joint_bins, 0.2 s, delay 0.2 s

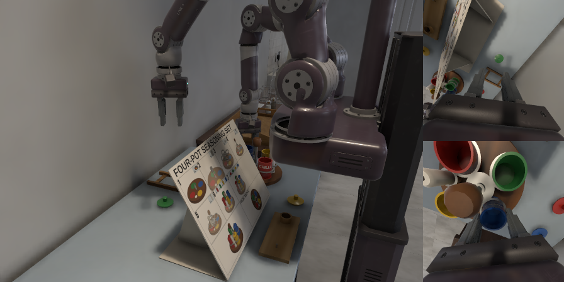R joints 20 43 34 108 1 -4 32, 327 -287 88, -1 0 -100, 80 60 0, 53. L joints -10 12 31 95 0 42 -58, 430 121 309, -1 0 -100, 93 37 -1, 38. Torso joints 842. Base. Camera -21 843 582, 38 -85 -37, -91 -41 1

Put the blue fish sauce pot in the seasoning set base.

128 128 128 128 127 128 129 132 128 128 128 128 128 128 128 103 128 128 128 128
